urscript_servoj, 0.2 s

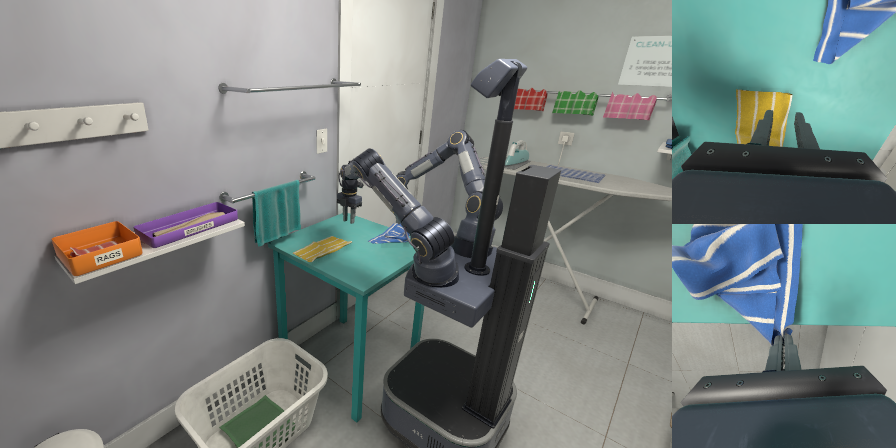R joints 23 44 21 94 -46 52 -73, 502 -276 41, 0 0 -100, 99 11 0, 2. L joints -13 58 14 65 -32 70 -52, 575 27 121, 0 0 -100, -100 -3 0, 31. Torso joints 440. Base. Camera -467 1231 796, 62 -67 -40, -73 -68 1
servoj([0.4098, 0.7614, 0.3710, 1.6358, -0.8030, 0.8999, -1.2723]) # right
rq_move(250) # right
servoj([-0.2350, 1.0042, 0.2418, 1.1366, -0.5648, 1.2165, -0.9093]) # left
rq_move(184) # left
set_torso([0.440])
set_base([0.000, 0.000, 0.0000])

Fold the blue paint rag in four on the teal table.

rq_move(247) # right
servoj([-0.2498, 1.0191, 0.2418, 1.1519, -0.5704, 1.1960, -0.8983]) # left
rq_move(191) # left
set_base([0.000, 0.000, -0.0002])
